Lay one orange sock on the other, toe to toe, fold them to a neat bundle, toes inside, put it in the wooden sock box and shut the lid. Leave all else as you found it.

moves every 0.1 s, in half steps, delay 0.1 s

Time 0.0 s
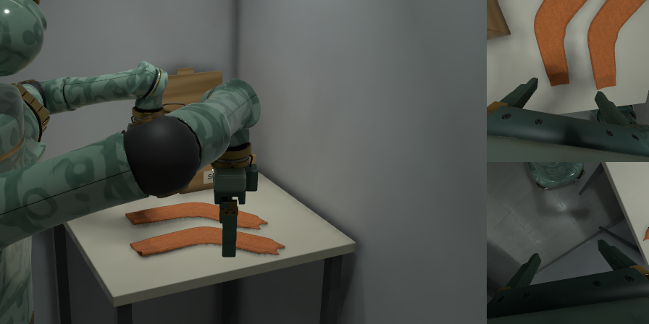C520 R500628512500600500493500600110e481567442 L454647624501600500507500400110e385609641

hold
L498500499
L499502497
R498498499 L498504495497502501500
R498498499 L498508490496506500500e499516497
L498512486494506499500e503526495
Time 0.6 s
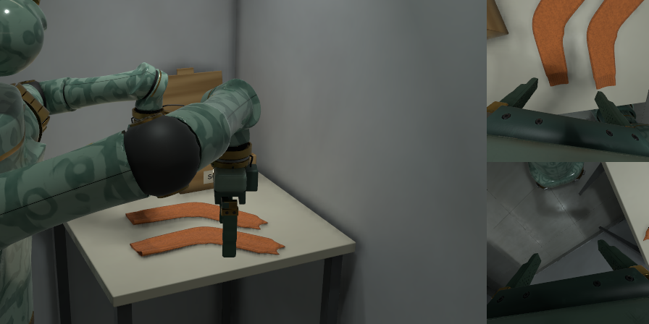C520 R500628511500600500493500600110e481567442 L454649623500600498505498400110e385611641

L498516481493508501500e503528495
L501520476491512500500e508530493
L504522469489514499500e511536492
L506524461489518499500e516540490
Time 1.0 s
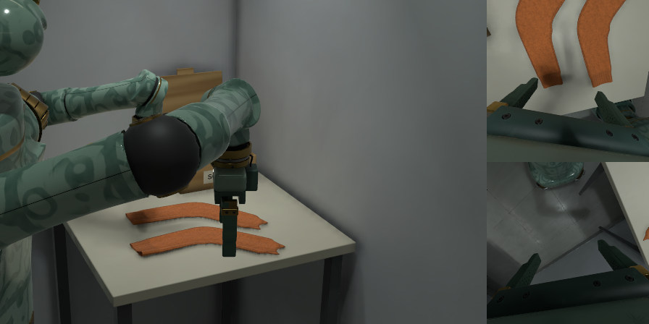C520 R500628512500600500493500600110e481567442 L454653618500600492497492400110e386618639

L510524452487522498500e521544488
L516524443486524497500e528546487
L519522438486528497500e538548485
L525518430487534496500e546548482
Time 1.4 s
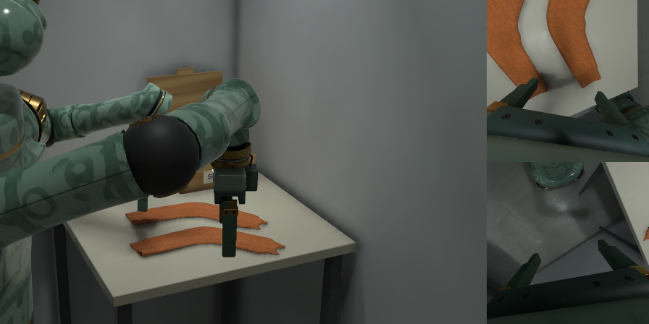C520 R500628512500600500493500600110e481567442 L457658607498598483479483404110e392627637

L529512423487538494500e556546481
L531506417488540492500e563540480
L532500416491544491500e570534479
L532494416494546490500e576526477
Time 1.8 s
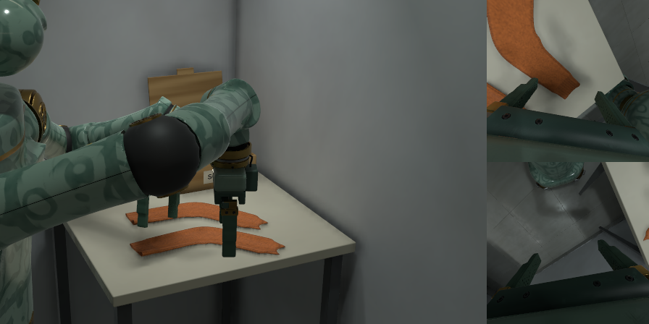C520 R500628512500600500493500600110e481567442 L465660587496597476446478419110e406635633

L529488416497548488500
L527484417500550487500
L523482425503548488500
L522480433506548487500
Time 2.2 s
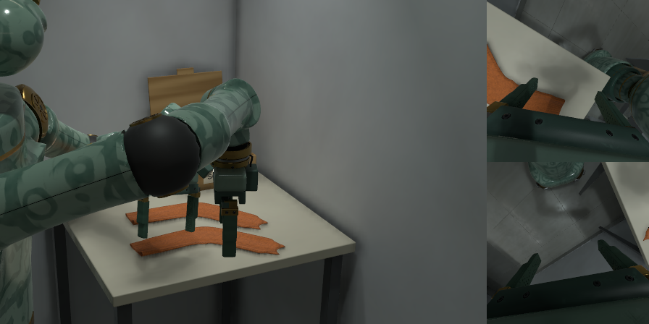C520 R500628512500600500493500600110e481567442 L470657570496598479419485443110e424637627

L518480440509546486500
L513480446511542487500e567476477
L510480456512538488500e562468481
L508482464512536488500e555468482
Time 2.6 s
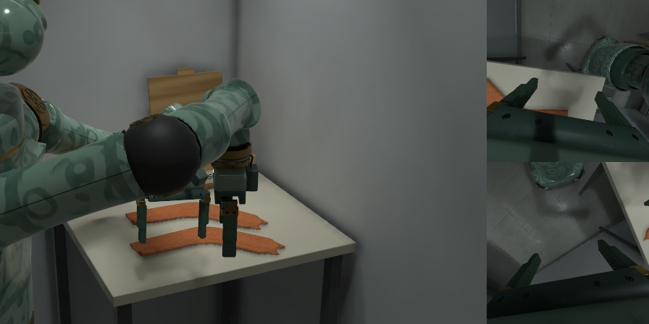C520 R500628511500600500493500600110e481566442 L473653561499599488406496467110e440632622

L507484472513532491500
L506486478512526493500
L505488485511520492500
L503492490508516493500
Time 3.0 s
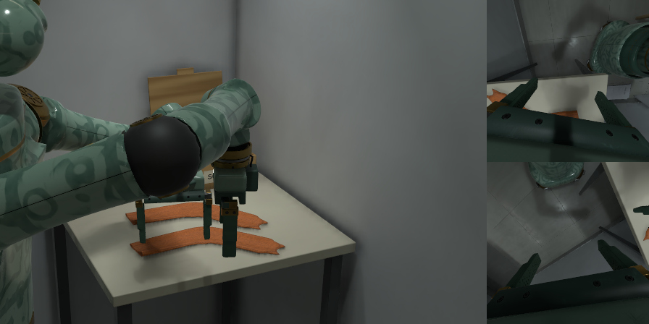C520 R500628511500600500493500600110e481567442 L475650556504600498401504487110e449626618

L501494494506512496500
L500496496
hold
L500498500500500500500
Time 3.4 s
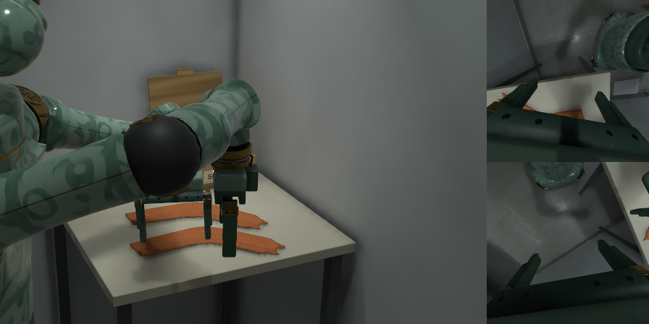C520 R500628512500600500493500600110e481567442 L475650555506600500400506493110e451625617

hold
hold
R502500501500506500500 L498500499e500492504
R505504504502516501493 L498502499500500500494e499490506
R512508508502528501500 L500506500e498494504
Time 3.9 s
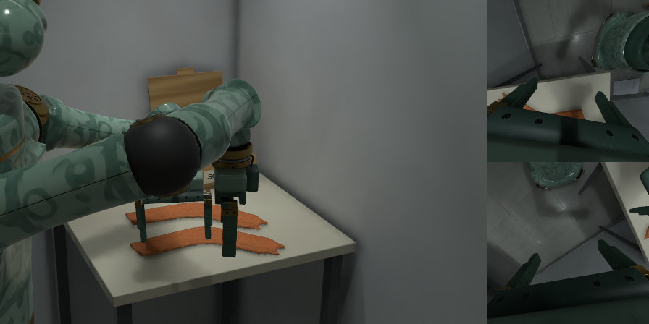C520 R501629512500600500498500600108e481567442 L475650555506600500400506493104e451623618

R519512511504540502482 L500508500500500500489e496500503
R525514512504550500500 L498508499e496502503
R527514513504554500486 L498510499500500500489e496502503
R524514514505554503500 L498510499e496502503
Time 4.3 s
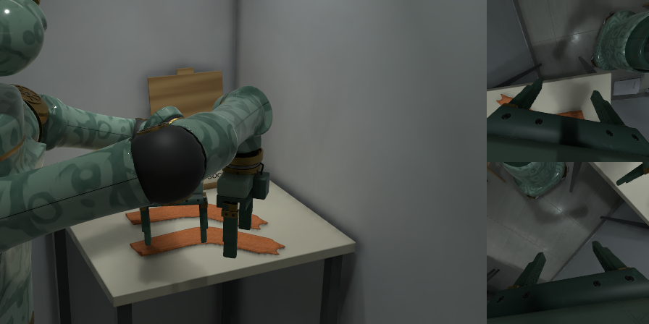C520 R507632515499600503538497593076e482571445 L475652555506600500400506493082e450623618

R524514514505554503487 L499510502500500500489e496502503
R526516515504554500500 L499510502e496502503
R526516515504554500489 L498510499501500498492e496502503
R526516515506554501500 L498510499e496504500
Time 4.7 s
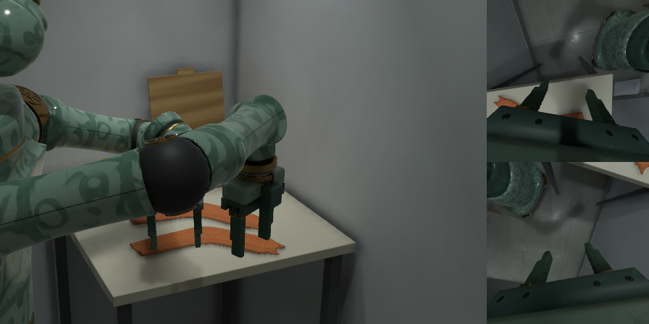C520 R512636518500600507568495573052e484575447 L475655555506600501400506493063e449624619

R527518513505554503492 L498510499500500500493
R527522513505554503500 L500512500
R526522515504554500495 L500510500500500500496
R526524515504554500500 L498510499
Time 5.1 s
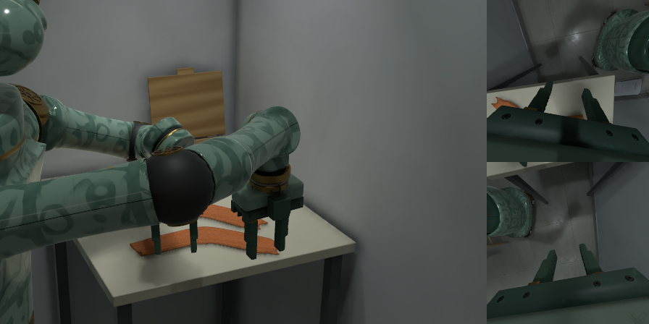C520 R518640521502599510591494540039e485580450 L475657555506600501400506493052e448626619

R526526515506556501497 L498510499
R529530514506556501500 L500510500
R529532514504554502500 L500510500
R527534513504554502500 L497510501
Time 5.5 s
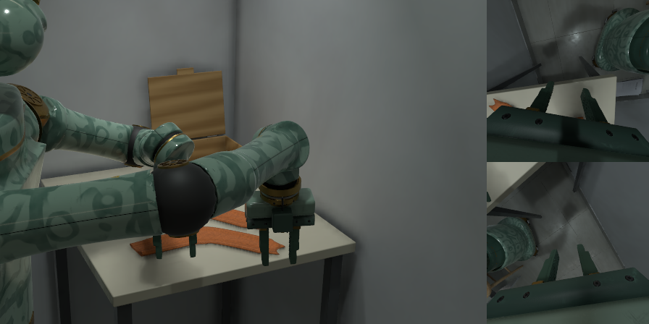C520 R525648524506599512600495495036e485586455 L475660555506600501400506493052e447628619

R527536513504556500500 L497510501500500500497
R527536513506554501500 L498510499
R527536513506554501500 L498510499
R527536513504554502500 L500510500
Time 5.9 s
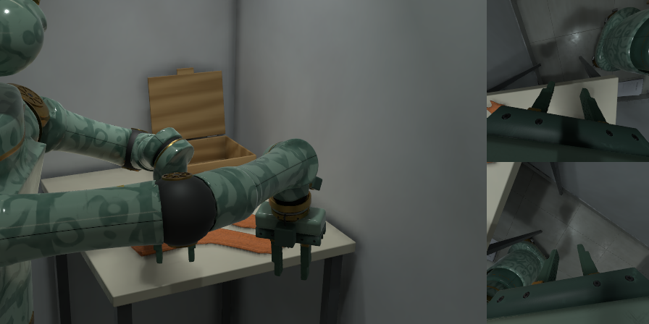C520 R530655527509599513591497459036e485592460 L475662555506600501400506493049e446630618

R527534513504554502500 L500510500
R525534512504552500500 L498510499
R522532510504546500500 L498508499
R516522508503534499500 L498506499
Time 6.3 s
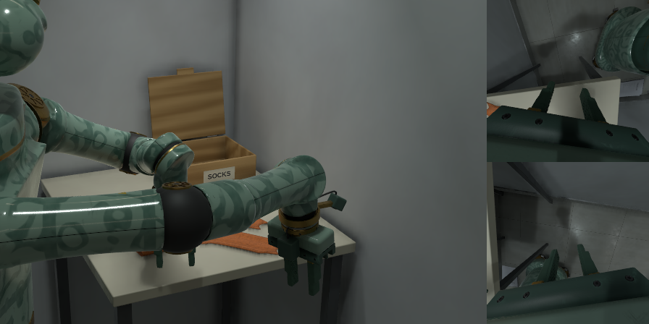C520 R535662529512599512570500428036e483598467 L475664555506600501400506493049e445631618

R509512504502520501500
R504504500500510500500
L500500500
hold
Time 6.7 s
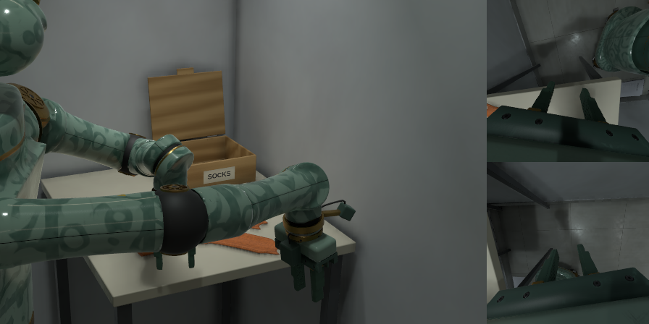C520 R537664530513599511562500422036e482600470 L475665555506600501400506493049e445632618

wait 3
L498498499
hold
L498498499
L498498499
hold
hold
B501503504
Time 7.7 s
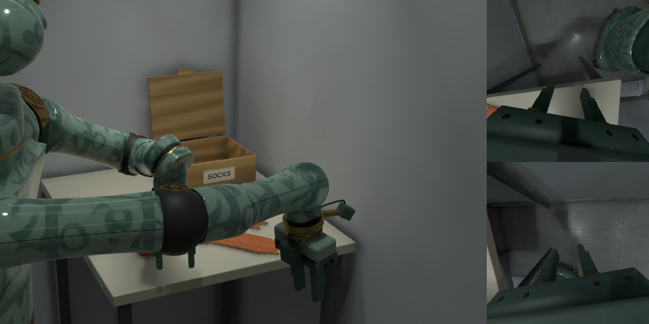C520 R537664530514599511562500422036e482600470 L475665555506600501400506493049e445632618

B502511515
R498498504 B503522531
B505532547
B506541559
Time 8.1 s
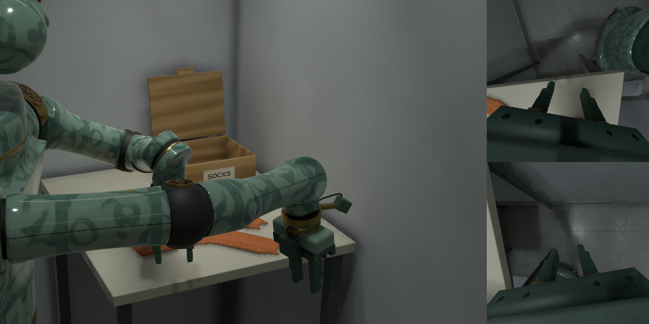C520 R535664546513598512567500426036e485600487 L472664567506600502401506487049e436632632

R499498502500500500500 B506546566
B506549569
R497498501 B506547566
B506542561
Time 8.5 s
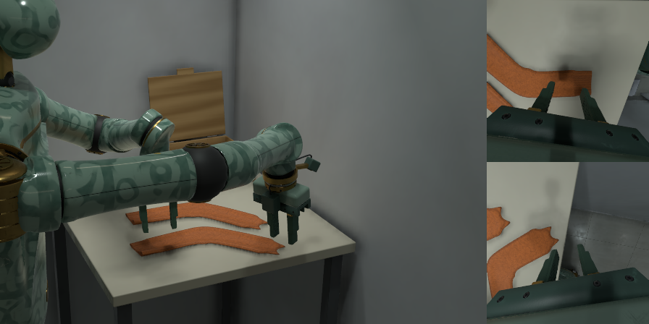C520 R524664597510599514581500441036e487600529 L458665605506600502406506467049e409632661

B505534550
B504525536
B502514520
hold
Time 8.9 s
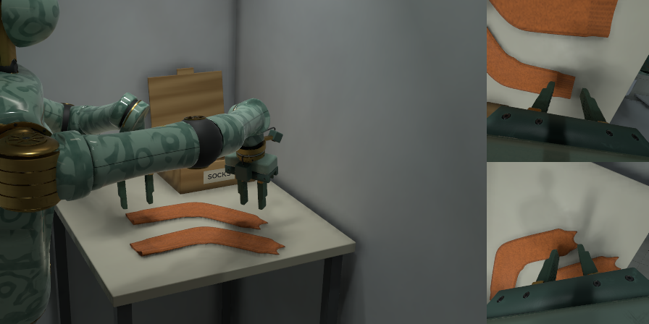C520 R511664629508599515588500452036e484600553 L444665628505600503411506455049e392632675

hold
hold
hold
hold
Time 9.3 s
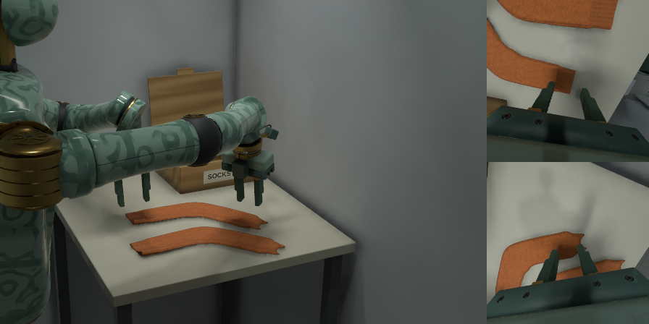C520 R511664629508598515588500452036e484600553 L444665628505600503411506455049e392632675

hold
hold
R498506499 L498506499
R497522501 L498520499
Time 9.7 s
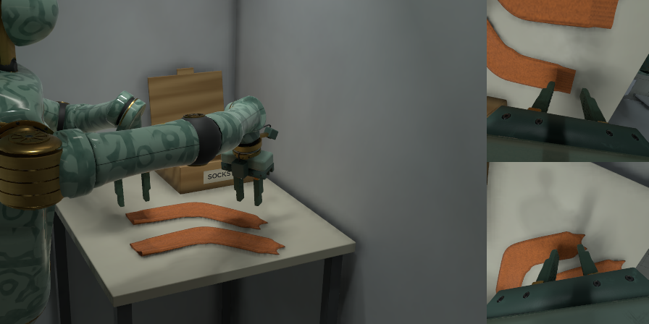C520 R511665630508598515588500452036e484600553 L444665628505600503411506455049e391632675

R496536500 L501534498
R496544500 L501544498
R497544501 L498544499
R499534502 L498534499
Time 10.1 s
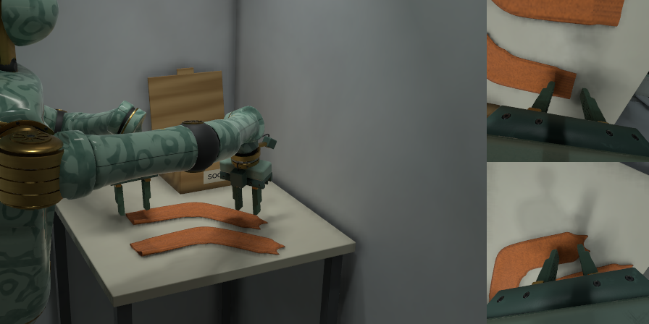C520 R510673630508599515588500452036e482605554 L444673628505600503411506455049e388639671

R498524499 L498522499
R500512500 L500510500
R502506501
R502506501 L500506500
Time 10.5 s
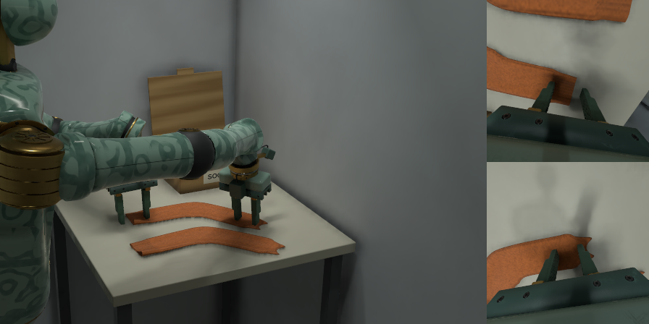C520 R510677630508598515588500452036e481607555 L444676628505600503411506455049e387641671

L500504500
hold
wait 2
R496506503500500500490 L505504503501500498486
R491506505500500500490 L511504505501500498469
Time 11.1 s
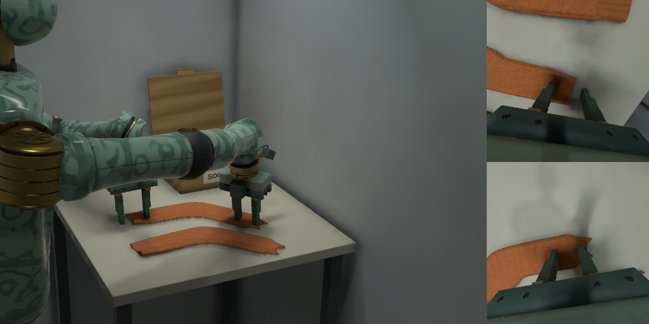C520 R510677630508598515588500452036e480607555 L444676628505600503411506455047e387641671

R488506506500500500490 L516502508
R488506506 L514502507500500500491
R488506506 L516504508500500500491
R488506506500500500490 L514504507500500500495
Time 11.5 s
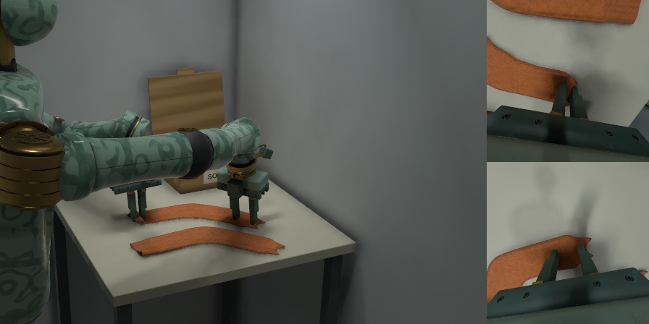C520 R508677631509598515588500452026e480607556 L447676630506600503411506455008e389641670

R491506505500500500490 L511504505
R494504504499500502490 L507502503
R496496500501500503492 L504494500
R500484496503498504495 L502482496501500498500
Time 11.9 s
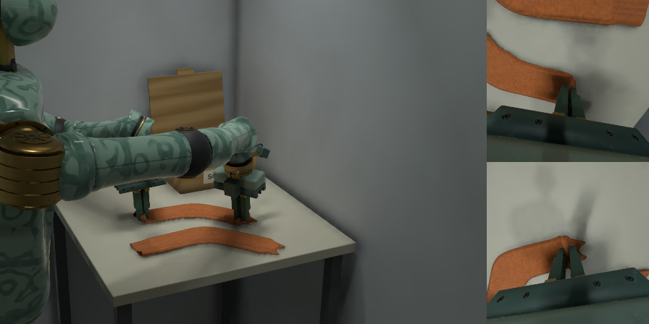C520 R506676632508598515588500452006e480607556 L449675630506600503411506455003e390640670

R503462490505498507500 L503462490503500495500
R502446487506498512500 L503446486503500493500
R502440487506498512500 L503440484503500493500e529460514
R501442489506498512500 L503444486503500495500e530462512
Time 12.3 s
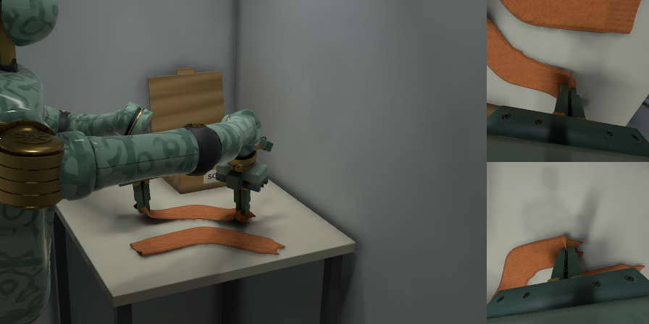C520 R507668630502598519588507453003e486602550 L450667628510599505411511455003e395633673

R502454492505498509490 L503456490502500496500e522468509
R501470494504498506500 L501472494501500498500
R497486496 L500486496501500498500
R499496497
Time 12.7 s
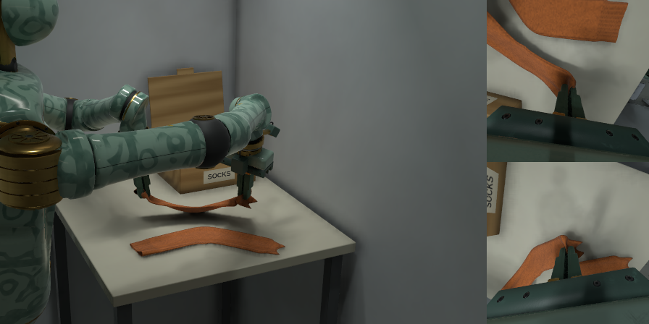C520 R507660628496598522588513455003e488599547 L450659626513599506412514455003e398628674

hold
L498498499
hold
hold
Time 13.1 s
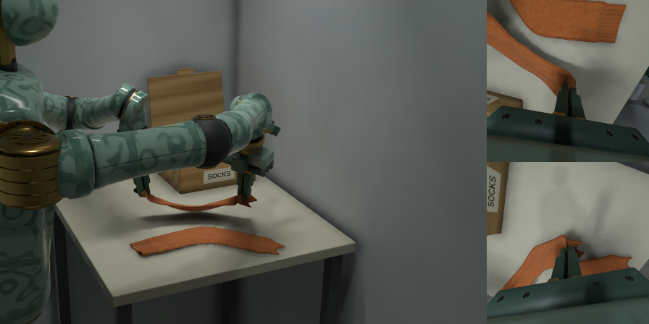C520 R507660628496598522588513455003e488599547 L450658626513599507412515455003e398628674

hold
R502498492500498500500 L503500490500498500500
R507498481500496500500 L506498474500496500500
R516496463500494500500 L512496452500494500500
R523494447502492501500 L517496433500492500500
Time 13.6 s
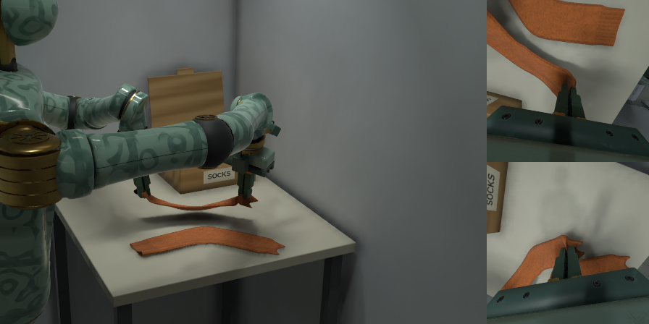C520 R508660626496598521589513457003e491598543 L451658623513599507413515453003e404626672

R525494439501490503500 L519496420499490502500e576488459
R524500436499490502500 L518500417497490501500
R519512438498492499500 L514514425498492499500
R512524443 L511526436
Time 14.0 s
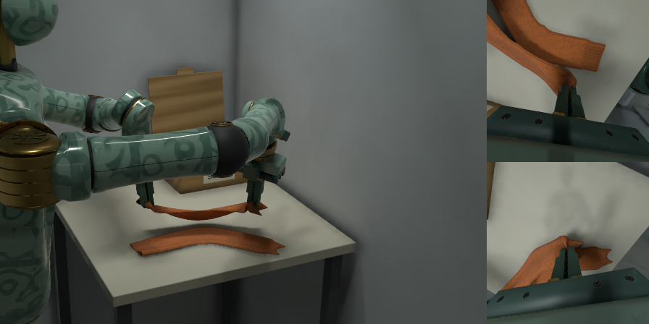C520 R514659613494598521592514463003e498598530 L455659606512599507416514447003e419625663

R506532452 L505534449497498501500
R504534460 L502538459e510538465
R503532470498500499500 L500536469e503540470
R505528476499500497522 L498530477500500500521e498534477
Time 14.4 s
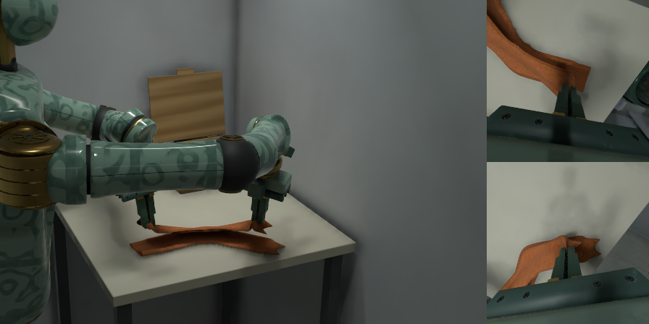C520 R515666603494598521592513464003e501601522 L457666596511599507417513446003e422632655

R513516482 L492518485
R525506485500500500520 L486506487500500500538
R526500488 L483500489
R525500490500500500507 L485500490500500500506
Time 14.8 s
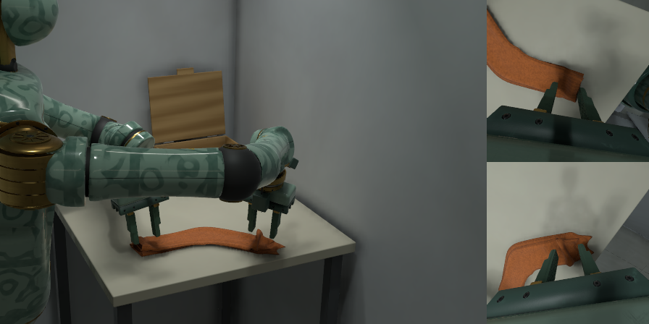C520 R520670599495598521592512464043e501602520 L454670592511599507417513446044e422633653

R520498492 L488500492
R512498494 L494498495
L496498498
hold
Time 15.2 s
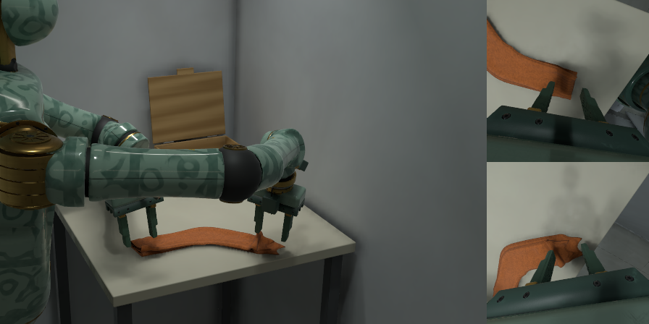C520 R523670598495598521592512464050e501602519 L453670591511599507417513446050e423633653

hold
hold
R484500506 L500504500
R471504510 L499512502499500502500
R474516507 L499514502
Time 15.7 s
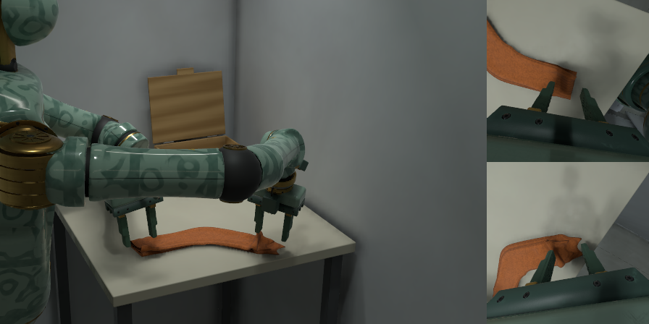C520 R521670599495598521592512464050e501602520 L453671591510599507417512446050e422634653

R488524503 L498514499
R509524495 L498512499
R525518490 L498512499
R525512490 L500510500
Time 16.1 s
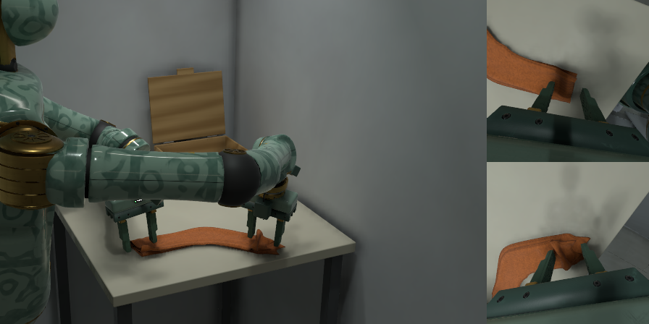C520 R521675598495598521592512464050e501605520 L453674591510599506417511446050e421637653

R517508493 L500508500
R509504495 L498506499
R501502498499500497485 L500504500500500500485
R493502501 L505502503
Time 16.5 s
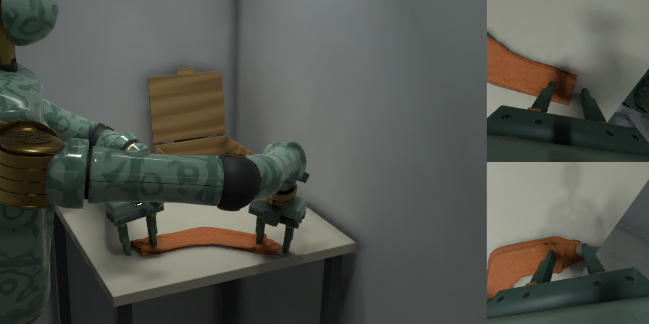C520 R524676597495598521592512464050e501606520 L453675591510599506417512446050e420638652

R487502505500500500476 L510502507501500498470e495510497
R486500506 L514500509
R484500506500500500491 L514500509500500500491
R483500507500500500491 L515500510500500500491
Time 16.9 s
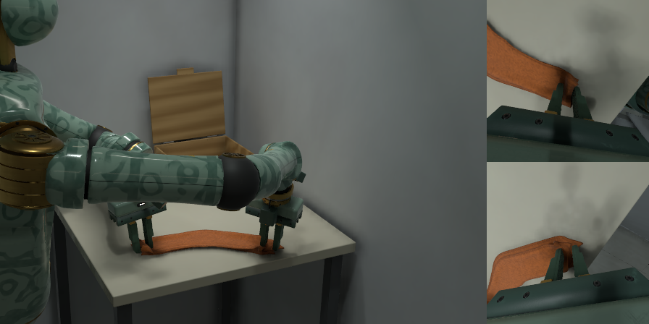C520 R521676598496598521592512464008e501606520 L455675593510599506417512446009e419639652

R486502506500500500495 L512502508500500500495
R488502506 L508500506500500500495
R492500503 L505500504
R492494503 L504498502502500496500
